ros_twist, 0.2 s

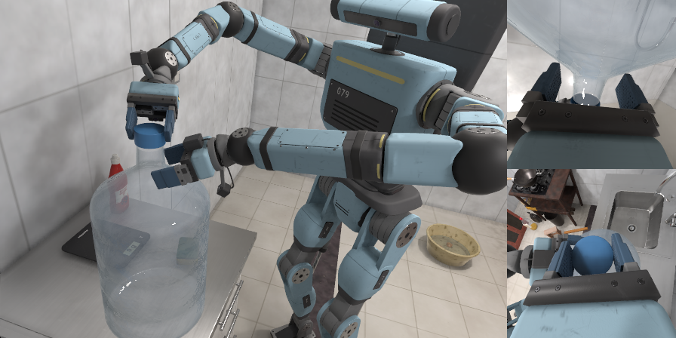R 795 103 516, 35 77 -53, 91 -42 0, 60. L 766 114 435, 81 -45 -37, 49 87 0, 91. Camera 948 748 808, -46 -74 -49, -87 48 11

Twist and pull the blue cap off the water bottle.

right_twist: {linear: {x: -0.002, y: 0.002, z: 0.048}, angular: {x: -0.04, y: -0.01, z: -0.16}}
right_gripper: {position: 0.050}
left_twist: {linear: {x: 0.000, y: 0.001, z: 0.000}, angular: {x: 0.00, y: 0.00, z: 0.00}}
left_gripper: {position: 0.090}
